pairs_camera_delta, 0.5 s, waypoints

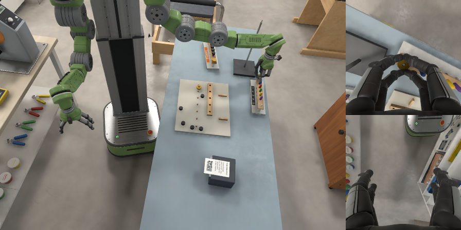R -480 58 1256, -5 58 82, 98 -12 15, 126, tips 18 -74 147, 18 74 147, -18 74 147, -18 -74 147. L 523 -237 1506, -5 57 82, 28 80 -54, 0, tips 20 6 144, 18 -7 145, -18 -1 144, -18 5 146. Base. Camera 1143, 5 -58 -82

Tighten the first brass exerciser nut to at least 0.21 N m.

R: position x=+0 y=+0 z=+0 rotation rx=+0.0 ry=+0.0 rz=+0.0 index index_x=+0 index_y=+0 index_z=+0 middle middle_x=+0 middle_y=+0 middle_z=+0 ring ring_x=+0 ring_y=+0 ring_z=+0 | L: position x=+0 y=+0 z=-3 rotation rx=-1.5 ry=+15.3 rz=+22.0 thumb thumb_x=-2 thumb_y=-9 thumb_z=-4 index index_x=+0 index_y=+18 index_z=-9 middle middle_x=+0 middle_y=+14 middle_z=-7 ring ring_x=+0 ring_y=-18 ring_z=-9 | base forward=+0 left=+0 turn_left=+0.0
